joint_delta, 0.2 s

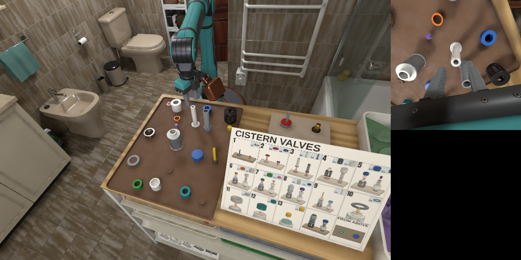R joints 17 -2 94 0 88 -57, 610 -168 158, 0 0 -100, -64 77 0, 38. Base. Camera 1304 -191 737, -67 2 -74, 15 98 -11

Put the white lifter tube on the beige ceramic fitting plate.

R500500503500497500500 B500500500
